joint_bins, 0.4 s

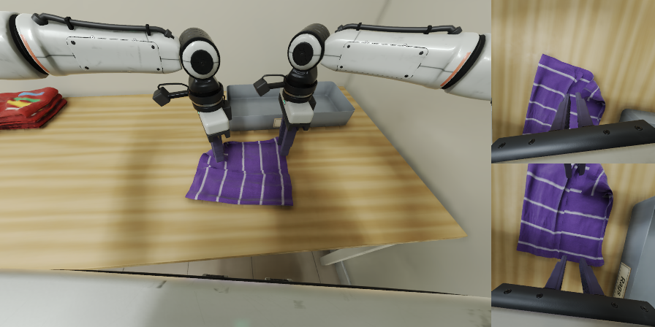R joints 99 23 -99 86 99 -86 -34, 497 -91 63, -1 0 -100, 100 9 -1, 32. L joints 105 27 -104 99 102 -81 4, 453 99 65, 0 0 -100, 90 43 0, 14. Torso joints 273. Base. Head 3 53. Camera 144 4 434, 60 3 -80, 5 -100 0

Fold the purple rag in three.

128 128 128 128 128 128 128 64 126 124 127 124 127 129 133 28 128 128 128 128 128 128
